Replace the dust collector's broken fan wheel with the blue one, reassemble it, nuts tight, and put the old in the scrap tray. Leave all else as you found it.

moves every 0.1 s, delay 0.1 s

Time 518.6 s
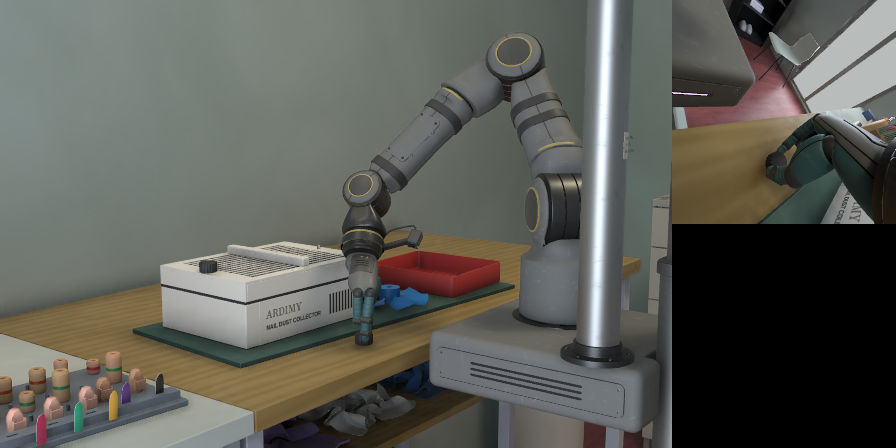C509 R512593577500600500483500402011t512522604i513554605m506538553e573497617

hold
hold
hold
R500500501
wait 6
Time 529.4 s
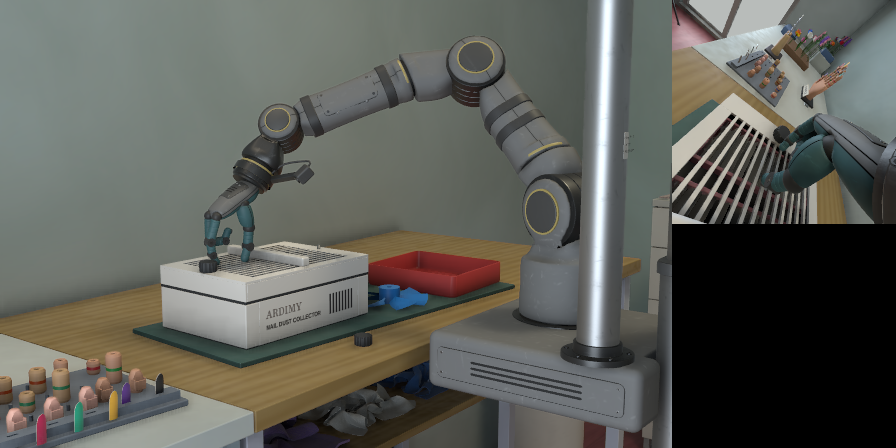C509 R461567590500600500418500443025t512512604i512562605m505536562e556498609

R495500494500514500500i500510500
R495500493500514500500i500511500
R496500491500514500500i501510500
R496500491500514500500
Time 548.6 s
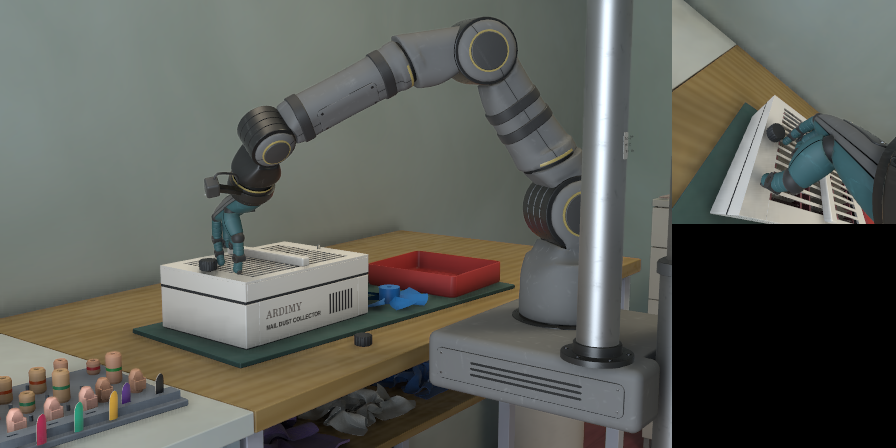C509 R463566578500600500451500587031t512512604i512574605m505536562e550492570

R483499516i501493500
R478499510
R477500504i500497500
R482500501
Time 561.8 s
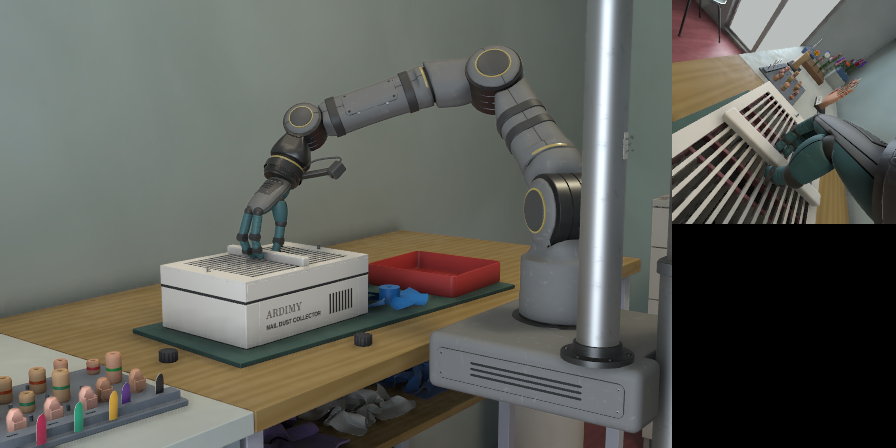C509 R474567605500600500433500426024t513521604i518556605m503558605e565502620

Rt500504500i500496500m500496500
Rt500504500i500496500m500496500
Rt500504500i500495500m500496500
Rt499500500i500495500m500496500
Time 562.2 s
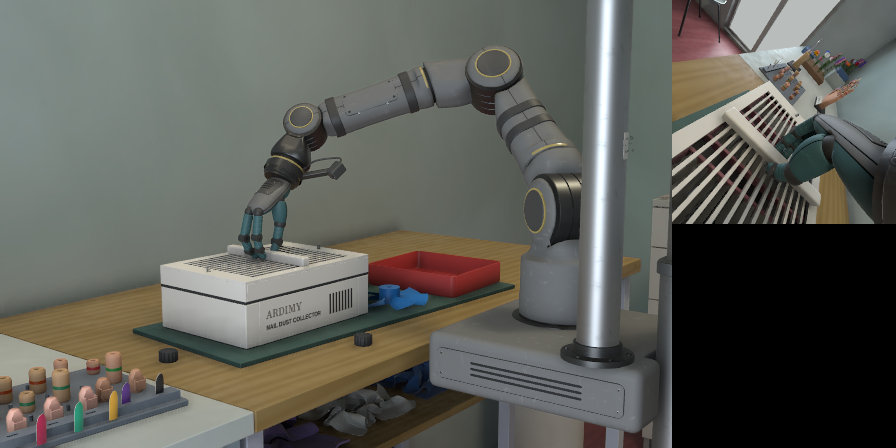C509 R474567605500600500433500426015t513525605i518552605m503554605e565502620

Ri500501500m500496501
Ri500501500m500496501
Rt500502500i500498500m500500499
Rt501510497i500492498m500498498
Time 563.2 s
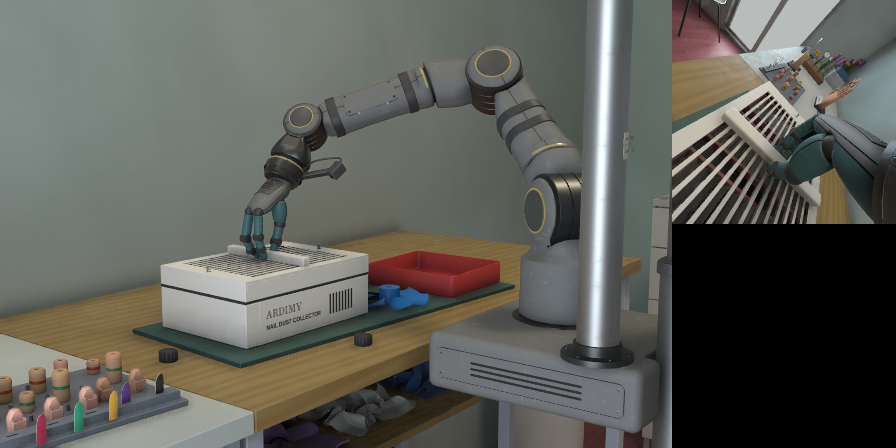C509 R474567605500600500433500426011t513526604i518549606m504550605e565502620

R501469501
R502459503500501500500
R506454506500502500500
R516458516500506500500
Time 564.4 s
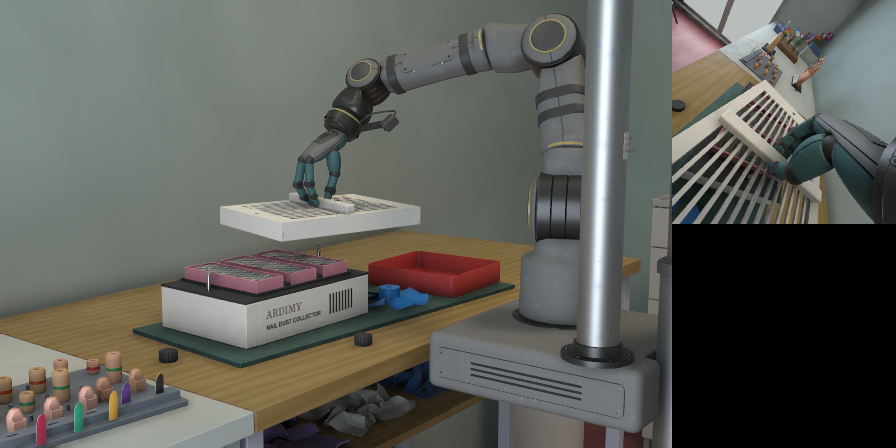C509 R497549627500600500413499450011t513526604i519549606m504550605e587490608

R557506556500523499500
R558506556500523499500
R558506556500523499500t503519493
R558506556500523500500
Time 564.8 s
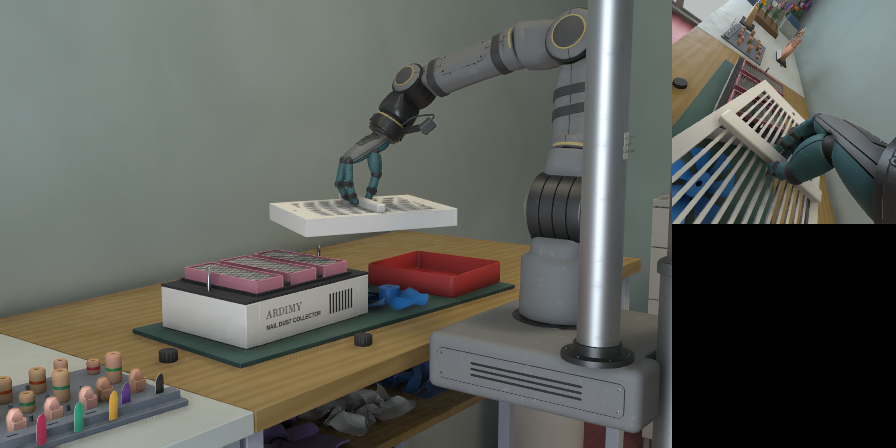C509 R514551644500600500404500472011t513526604i519549606m504550605e596488603

R557506556500523500500
R557505556500523500500
R557505556500523499500
R557505556500523499500
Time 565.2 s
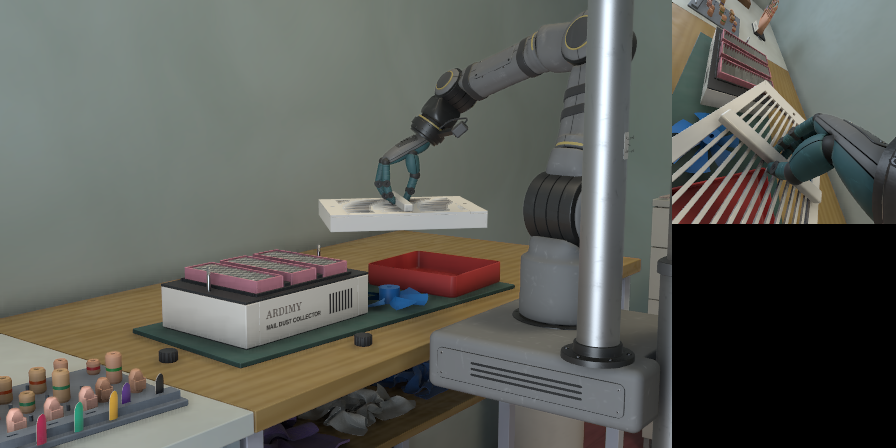C509 R532553660499600500400499496011t513526604i519549606m504550605e601489601

R557506556500523499500
R557506556501523500500
R557507556501523499500
R557508555501523499500
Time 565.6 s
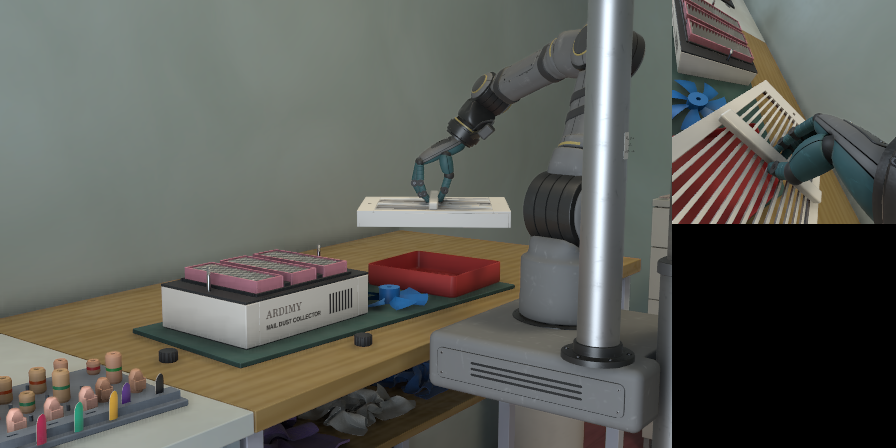C509 R549555677500600499402500520011t513526604i519549606m504550605e605492604

R556511555500522499500e515519521
R555515554500522500500
R554522553500521500500t504519493i498487494m499494498
R550532550500520500500
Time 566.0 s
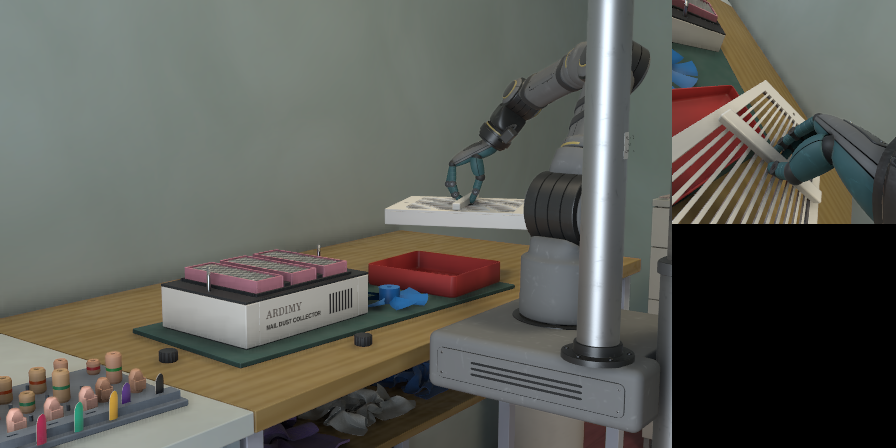C509 R567558693500600500409500542011t513526604i519549606m504550605e609497610

R545542545500519499500
R535552535501515499500
R525556525501511499500
R514552515
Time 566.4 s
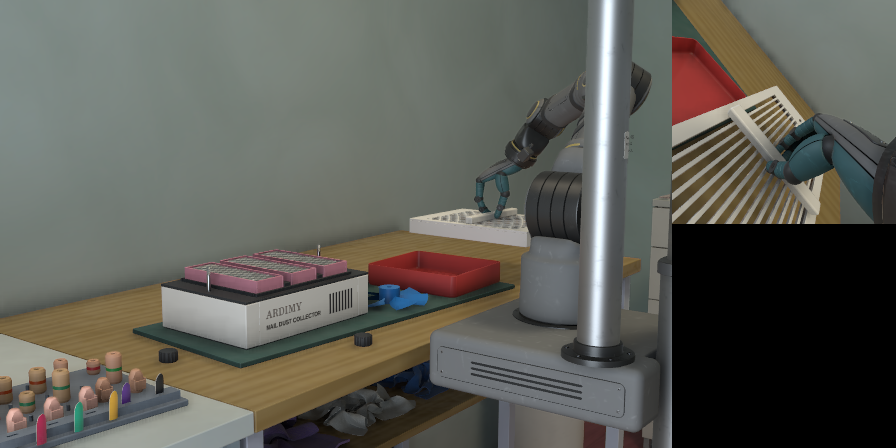C509 R582569707500600499420500560010t515526604i517550605m503549605e613505618

R507543508
R502530503t500519493m501496498
R500520501
R499511500
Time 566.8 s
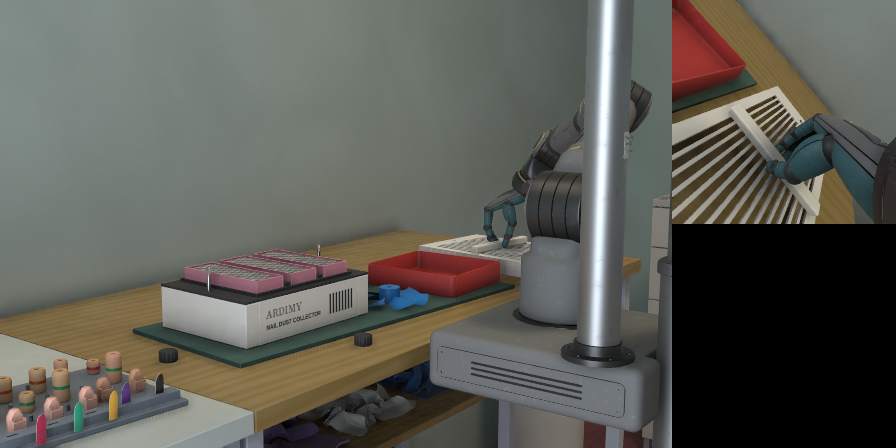C509 R585584711500600500423500564010t515526604i517550605m503549605e615512623

hold
hold
hold
hold
hold
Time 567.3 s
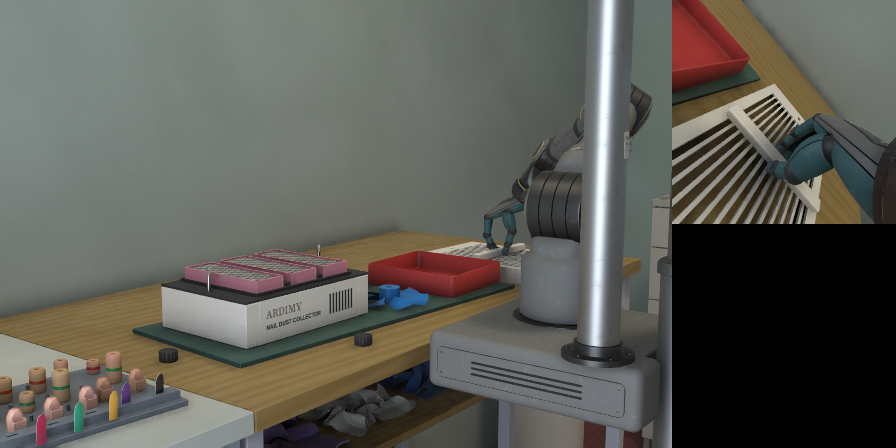C509 R585587711500600500423500564011t514527604i517550605m504550605e615513624

R500500500500501500500t500509497i500493498m500498499
Rt499500500i500499500m500499500
Rt500499500i500501500m500501500
Rt500499500i500502500m500502500
Rt500499500i500502500m500503500
R499499500t500498500i500503500m500503500
R499493500t500492500i500509500m500509500
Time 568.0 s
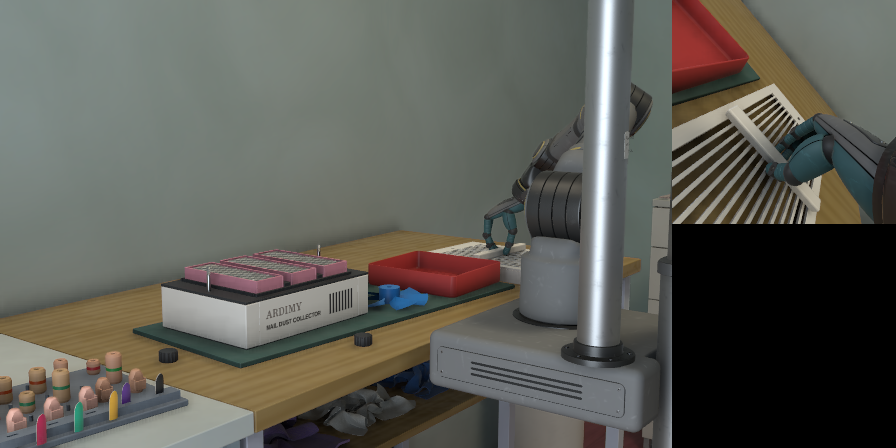C509 R586587711500600500423500564015t514524605i517552606m503552605e615513623

R499484499t499487500i500514500m500513500
R497472497500499500500t499484500i500517500m500517501
R493463493500497500500t499484500i500517500m500517501
R482462483500493500500m500512500
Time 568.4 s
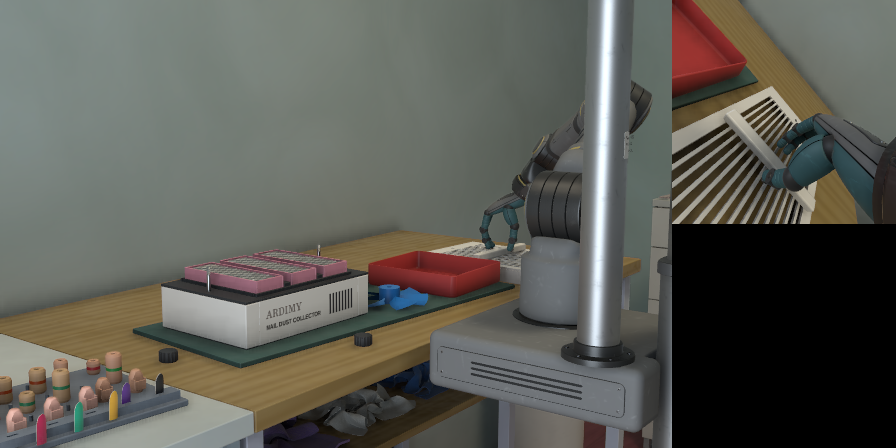C509 R585583711500600500423500564040t513513605i517566606m503565605e615511622

R470467471500489500500
R458476459500485500500i501501499
R451484451499482500500
R446489447499481500500e495478477
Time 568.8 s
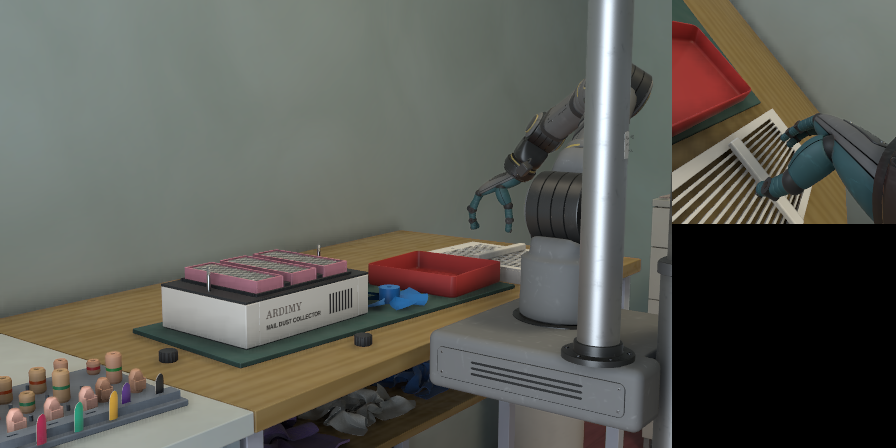C509 R578573704500600501418500557062t513502605i517577606m503576605e613504617

R445491445499480500500
R445492444499480500500
R444492444500480500500
R444492444500479500500
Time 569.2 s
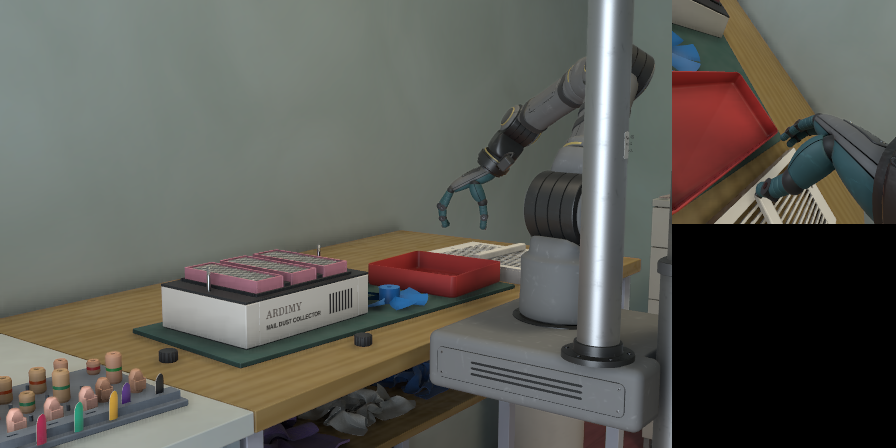C509 R562570688500600500408500539062t513502605i518576605m503577605e611497610

R444492444500480500500
R444492444499479500500
R445492444499480500500
R445493444499479500500
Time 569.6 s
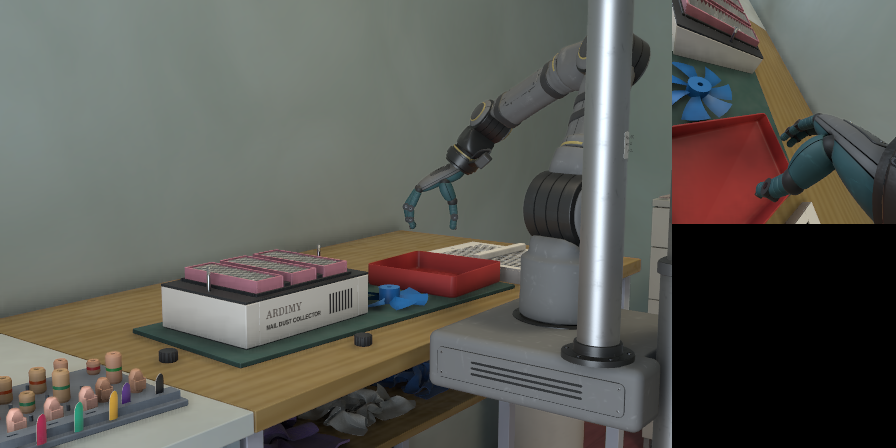C509 R545567672500600501402500519062t513502605i518576605m503577605e607493606

R445493444499480501500
R445493444499480501500
R444492444499480501500
R444492445500480500500
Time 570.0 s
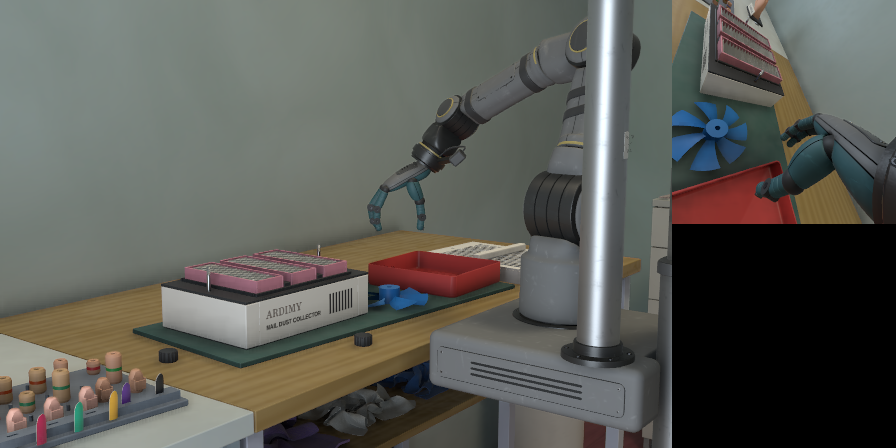C509 R528565655500600500400500498062t513502605i518576605m503577605e602490604

R444492445500480500500
R445492445500480500500
R445492444499480500500
R445492444499480500500
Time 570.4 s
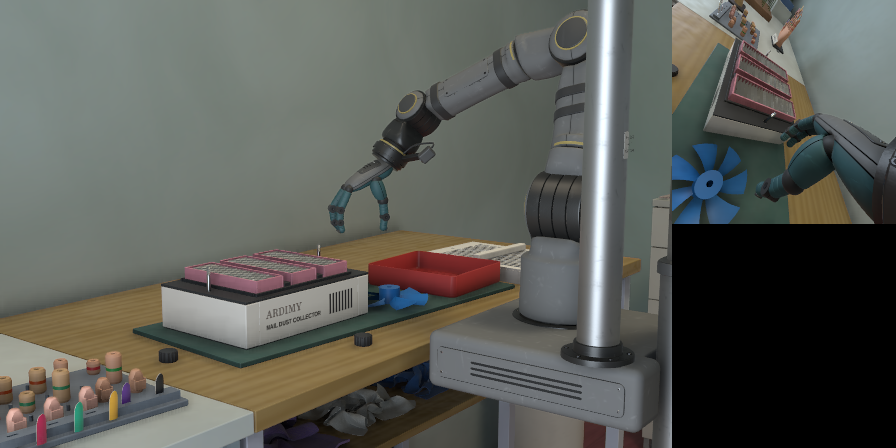C509 R511563638501600500403501477062t513502605i518576605m503577605e596489605

R445492444499480501500
R445492445500479501500
R445492445500479501500
R445492445500480500500
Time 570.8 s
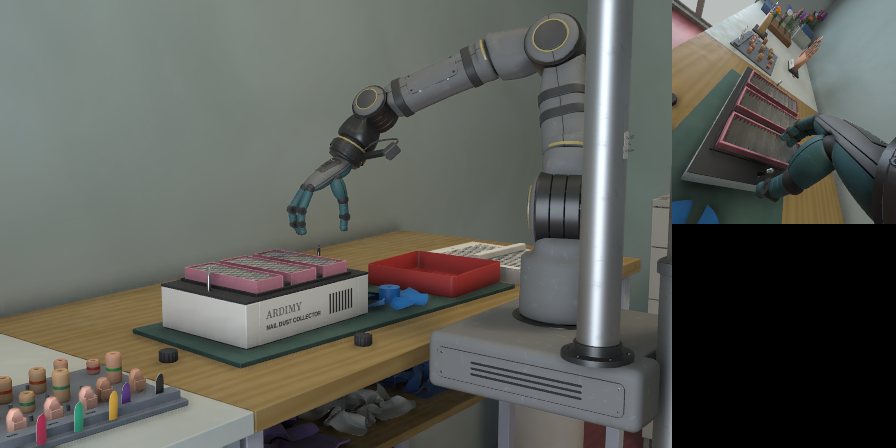C509 R494560622500600500410500457062t513502605i518576605m503577605e586490609

R444492444500480500500
R445493444500480500500
R446496445500480501500
R453505452500483501500
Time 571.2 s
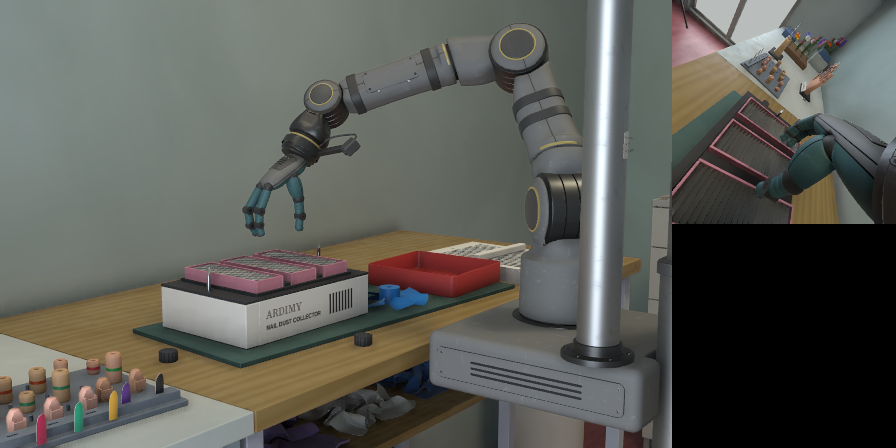C509 R477558606501600500421501439062t513502605i518576605m503577605e571494613

R462515461500486501500
R475521474
R486523485500495500500
R494517493
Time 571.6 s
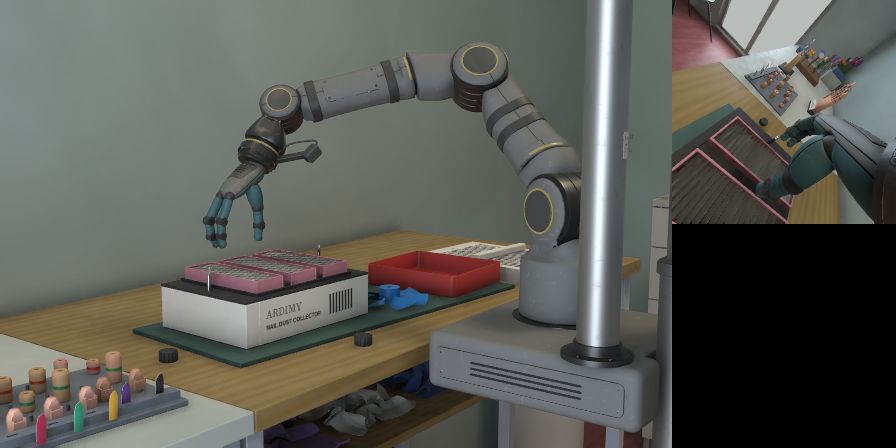C509 R464561593500600500432500427062t513502605i518576605m503577605e557501614

hold
hold
hold
hold
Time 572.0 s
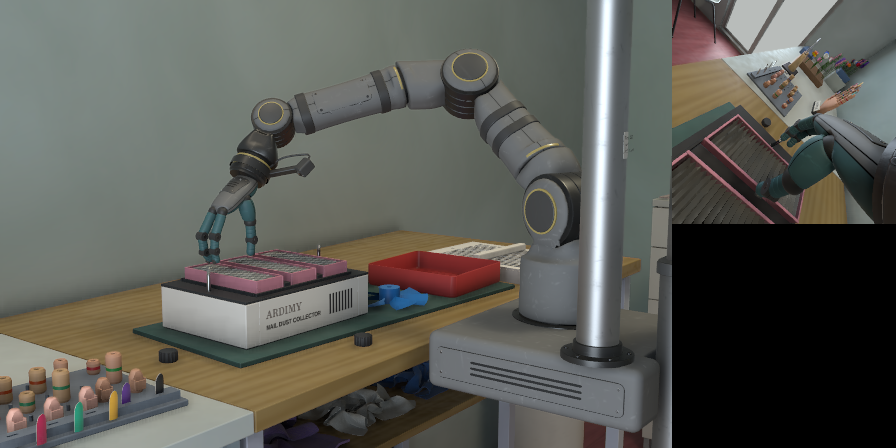C509 R462565591501600500433500426062t513502605i518576605m503577605e554503615

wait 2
R501505501
R501510501
R501515501
R501517501
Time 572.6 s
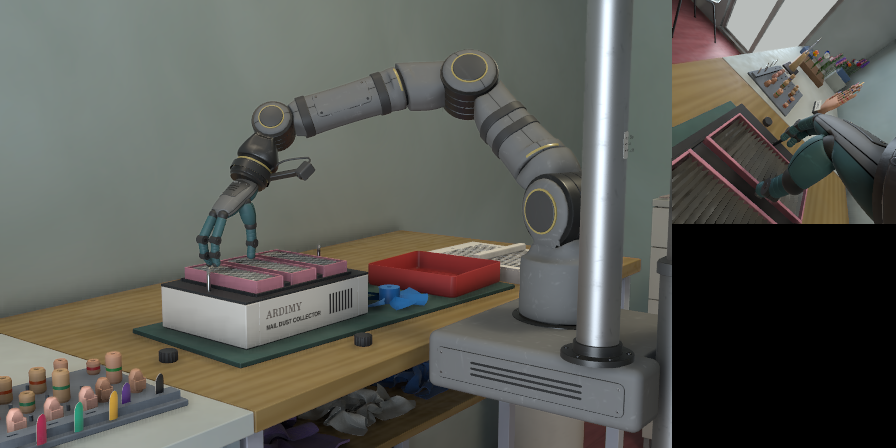C509 R462567591501600500433500426062t513502605i518576605m503577605e554503615

R500516501
R500513501
hold
hold
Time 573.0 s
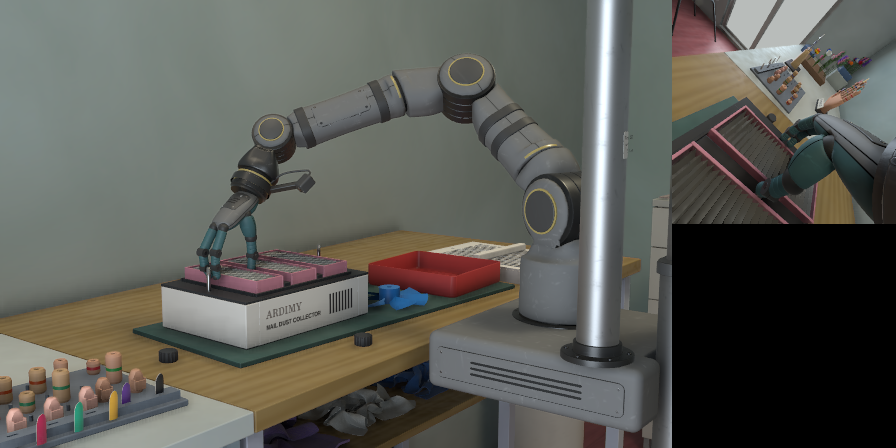C509 R462571591500600500433500426062t513502605i518576605m503577605e553505616

R501501500
hold
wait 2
Rt500504500i500494500m500495500
R500500500500501501500
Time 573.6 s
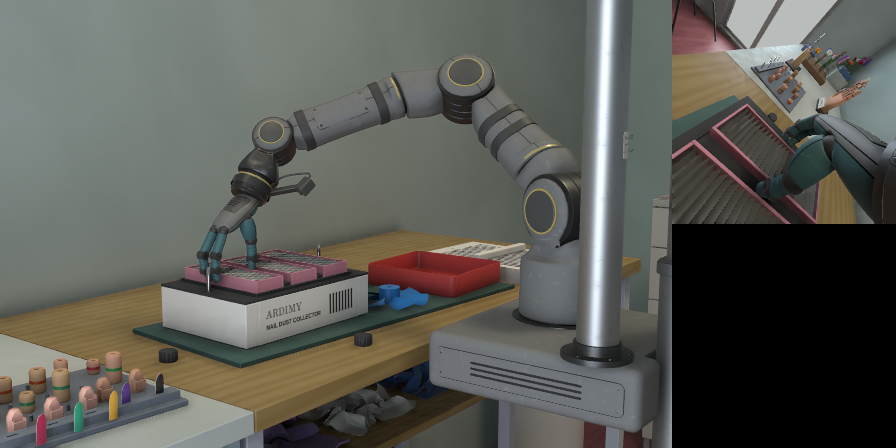C509 R462572591500600500433500426062t513502605i518576605m503577605e553505616

R500500501500500501500t500504500i500494500m500495500
Rt500504500i500494500m501495500
R501499501500499500500t500499500i500499500m501495500
Rm500495500
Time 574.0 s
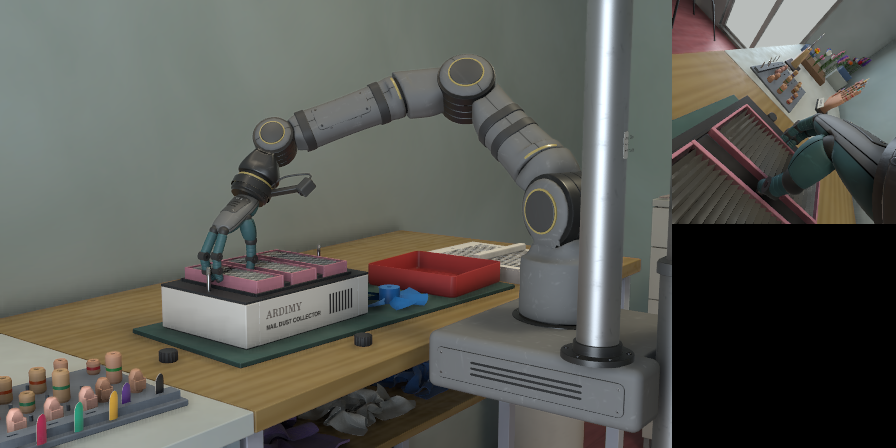C509 R462572591500600500433500426053t513505605i518570605m503571605e553505616

Rt500506500i499496500m500499500
Rt500514500i499492500m500498500
Rt501520499i499489499m500497499
Rt501518499i500489499m500496499
R500499500i500488499m500494499
R500493500
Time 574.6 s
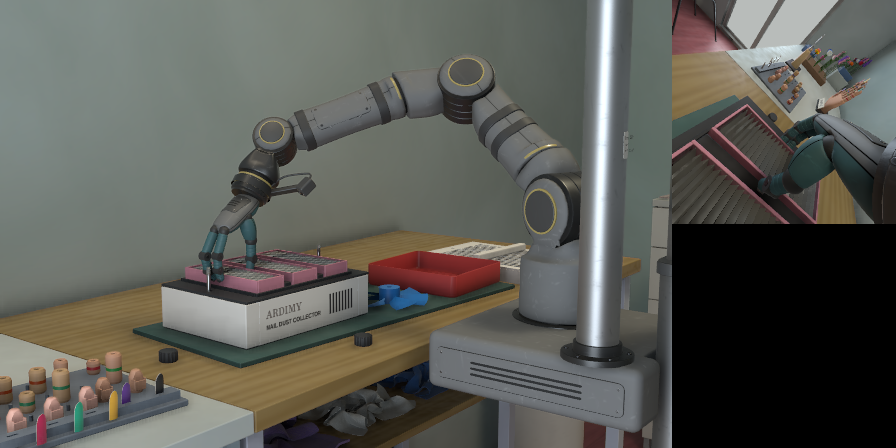C509 R462572591500600500433500426051t513506605i518569605m503570605e553505616

R500486500
R500474500
R501465502
R506460507500502500500
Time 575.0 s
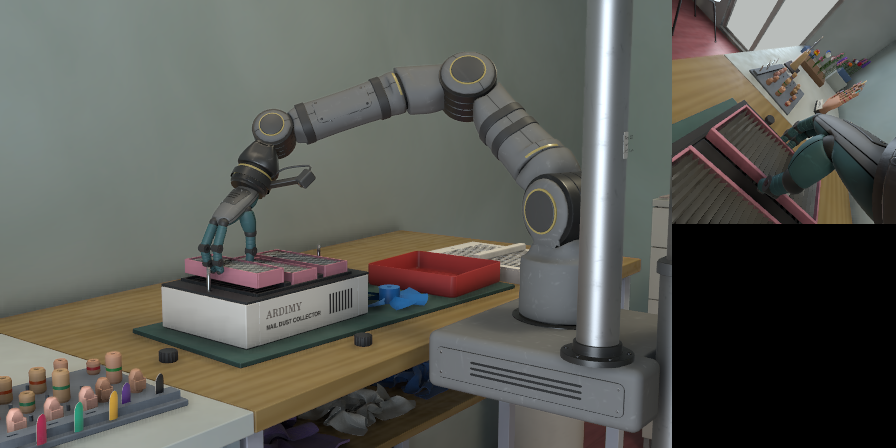C509 R462568591500600500433500426051t513506605i518569605m503570605e554504615

R512461515500505500500
R524470528500510500500
R534482541500514500500
R543493551500517500500e549481501
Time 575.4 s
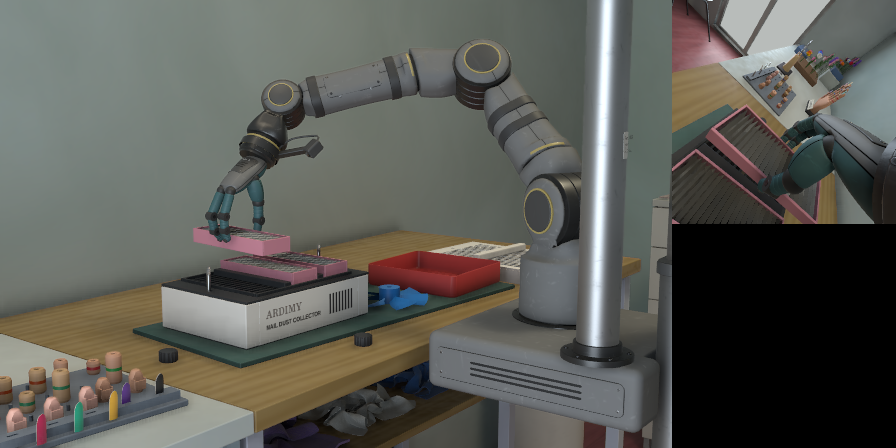C509 R466557596500600500429500430051t513506605i518569605m503570605e559499613

R547500556500518500500e550484499
R549504558500519500500
R550506559500520499500
R550506560500520499500
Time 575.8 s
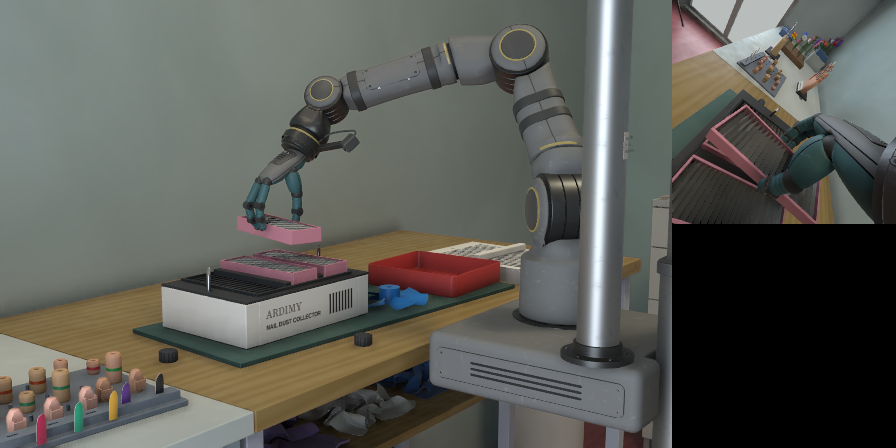C509 R480556612499600500417499444051t513506605i518569605m503570605e574494613

R551507560499520499500
R551506560500520500500
R550506560500520500500
R550506560500520499500
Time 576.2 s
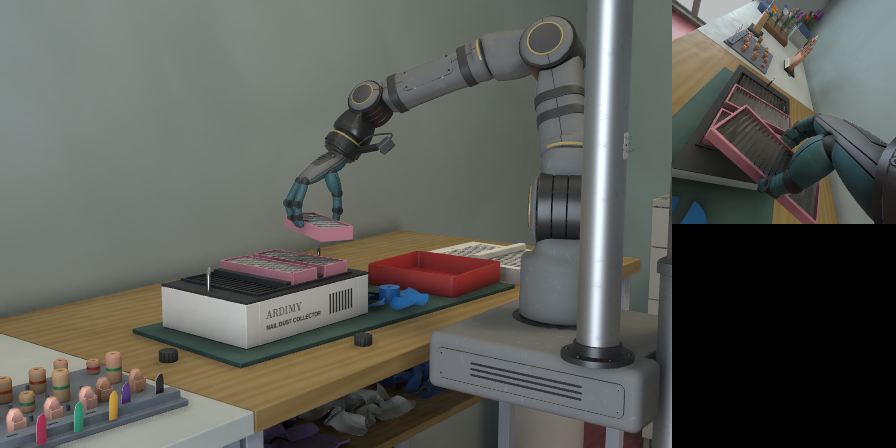C509 R496558630499600500407499463051t513506605i518569605m503570605e586491610

R550506559500520499500
R550506560500520499500
R550506559500520500500
R550506560500520500500
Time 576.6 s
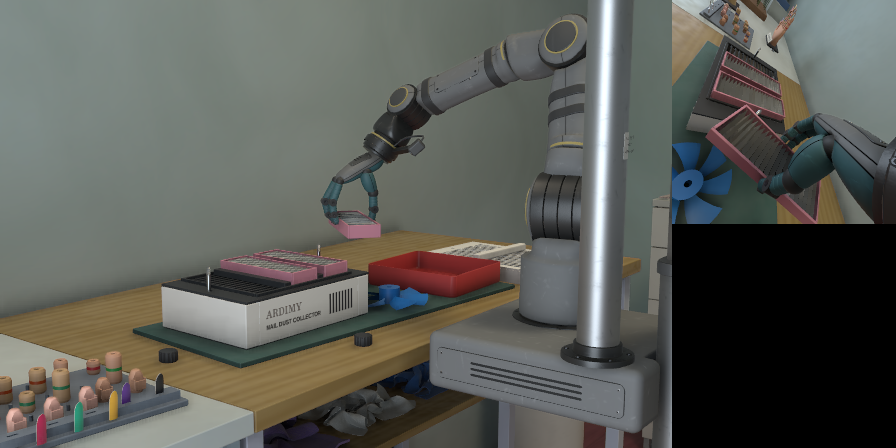C509 R511560648500600500401500483051t513506605i518569605m503570605e593490608

R550506560500520500500
R550506560500520499500
R550506559500520499500
R550506559500520499500
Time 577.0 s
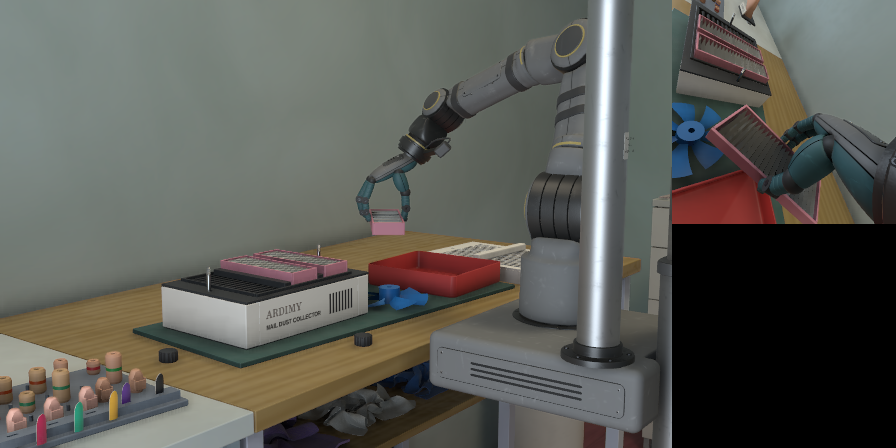C509 R526562665500600499400500504051t513506605i518569605m503570605e598492609

R550506559501520500500
R550506560501520500500
R550506560501520500500
R550507560500520499500
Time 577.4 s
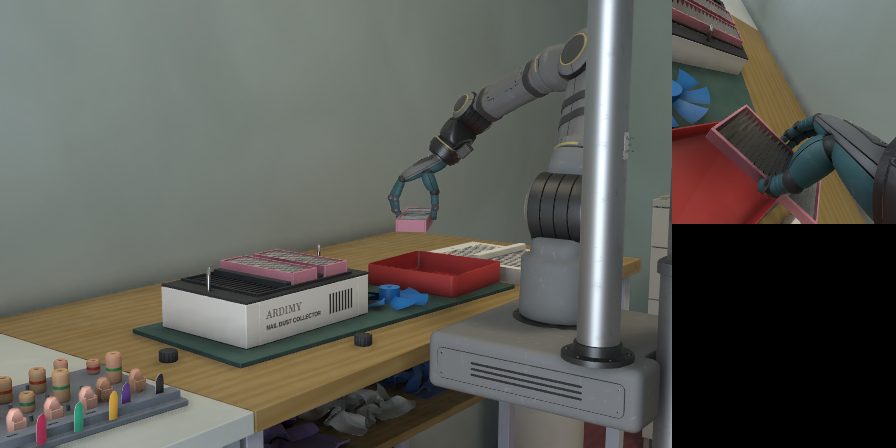C509 R542564683499600500403500524051t513506605i518569605m503570605e602495612

R550507560500521499500
R550507559500521499500
R549507559500520500500
R548510558501520500500
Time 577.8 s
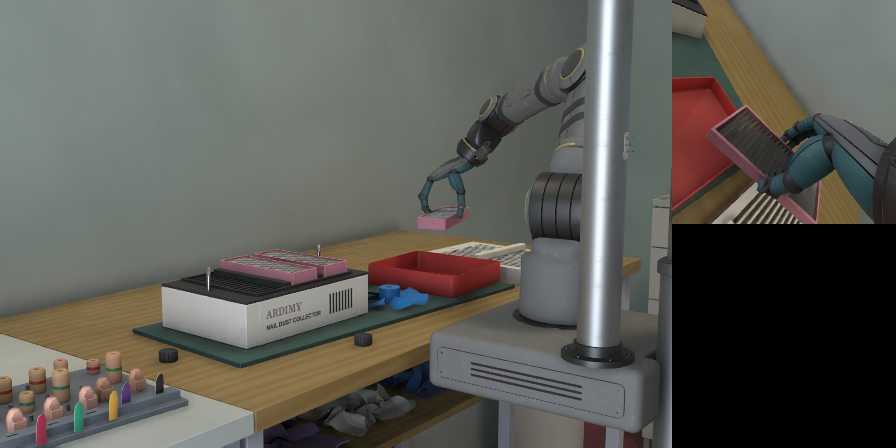C509 R557566701500600499411500545051t513506605i518569605m503570605e604501619

R546516555501519500500
R538527545501515499500
R528536533500511499500
R516539520500507499500
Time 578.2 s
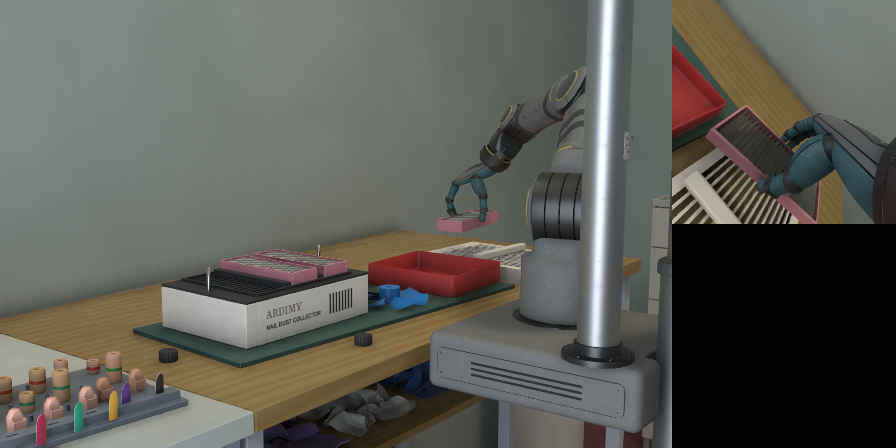C509 R571571717500600500420500560051t513506605i518569605m503570605e605510626

R507537510
R503529504501502500500
R500521501
R500513500
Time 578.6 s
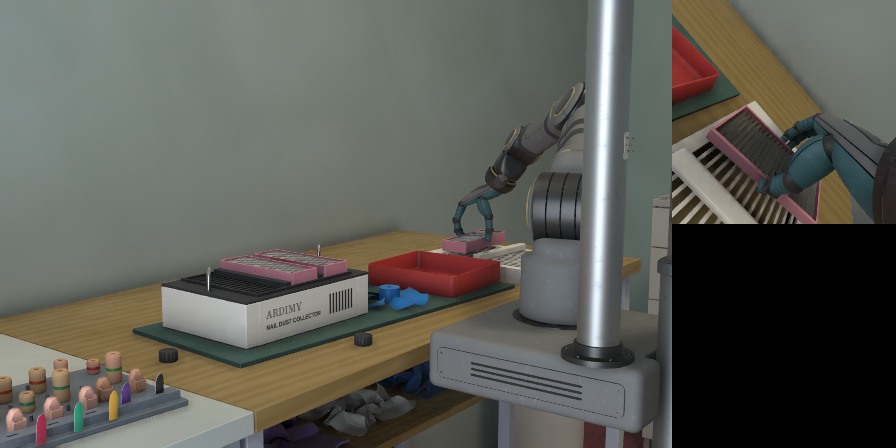C509 R574582720500600499423500564051t513506605i518569605m503570605e605516631

hold
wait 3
Rt500517498m500495499
Rt500513499i500491499m500496499
Rt500504500i500497500m500499500
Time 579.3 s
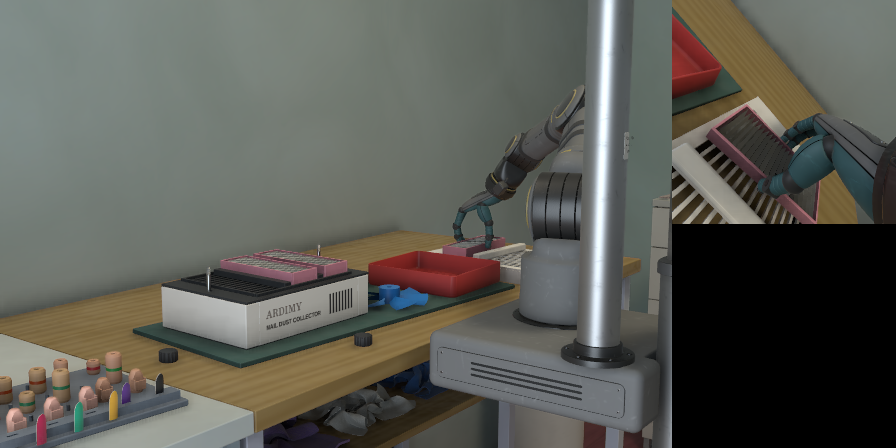C509 R574584720500600500423500564051t513506605i518569605m503570605e606517631

R500500500500501500500t500499500i500501500m500501500
Ri500502500
R500500500500500500500t500499500i500502500m500502500
Rt500498500i500502500m500503500
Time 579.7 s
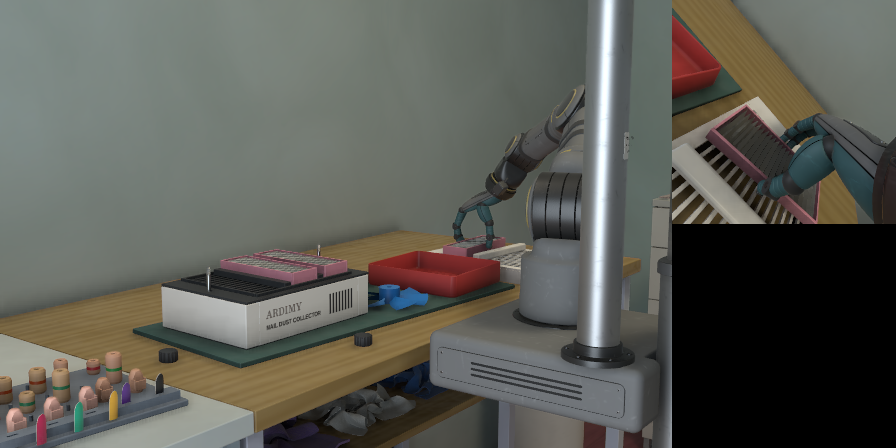C509 R574584720500600500424500565055t512504605i518571605m503571605e606517631

R499499500t501497500i500503500m500503500
R499492500
R499484499t500499500i500504500m500504500
R496472496500498500500t500501500
R491465490500496500500e500484490
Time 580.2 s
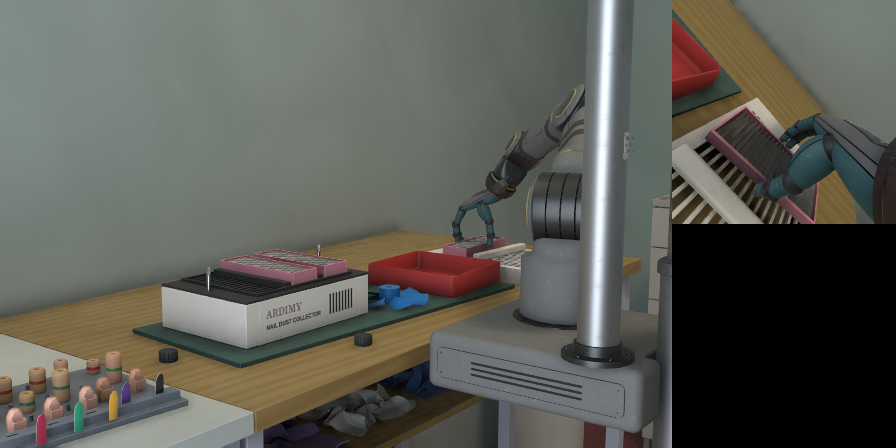C509 R574583720500600500423500564061t513501605i518574605m503575605e605516631

R480465477500491500500e502477485
R469471463500486500500m501500500e503473480
R459479451500482500500
R454486444500479500500
